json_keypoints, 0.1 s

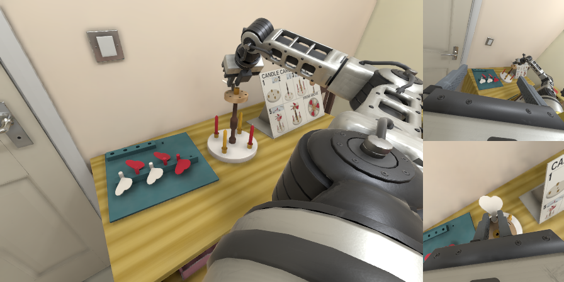R 365 -655 260, 48 -45 -75, -69 -73 0, 19. L 345 166 500, 45 -88 -17, -86 -48 20, 110. Base. Head -58 37. Camera 87 -74 482, 43 -68 -60, -84 -54 0
{"right": {"points": [307.3, -600.2, 350.6, 377.9, -640.8, 260.4, 351.3, -668.9, 260.5]}, "left": {"points": [290.9, 270.8, 520.2, 289.2, 134.5, 512.6, 400.5, 196.6, 486.6]}, "base": [0.0, 0.0, 0.000], "head": [-1.006, 0.638]}

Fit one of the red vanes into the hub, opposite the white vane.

{"right": {"points": [300.2, -594.3, 373.6, 371.2, -634.2, 283.4, 344.9, -662.5, 283.5]}, "left": {"points": [290.9, 271.0, 520.0, 289.2, 134.7, 512.4, 400.4, 196.8, 486.4]}, "base": [-0.2, 0.0, 0.000]}
